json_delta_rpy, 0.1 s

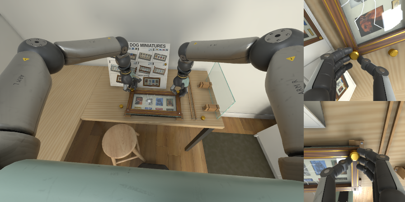R 625 -135 55, -1 -2 -100, 7 -100 2, 11, tips 0 -14 143, 23 15 146, 0 15 146, -23 11 145. L 639 187 57, 3 -2 -100, -89 45 -3, 15, tips 0 16 144, 23 -13 146, 0 -17 147, -23 -11 145. Base. Head 4 54. Camera 129 6 646, 58 4 -82, 7 -100 0

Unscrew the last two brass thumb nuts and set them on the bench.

{"right": {"position": {"x": 0.6, "y": -2.0, "z": -0.1}, "rotation": {"roll": 0.1, "pitch": -0.1, "yaw": 11.9}, "grip": 0.00, "ring": {"ring_x": 0.0, "ring_y": -1.2, "ring_z": -0.1}}, "left": {"position": {"x": -1.7, "y": -0.2, "z": 0.1}, "rotation": {"roll": 0.1, "pitch": 0.1, "yaw": 11.8}, "grip": 0.00}}
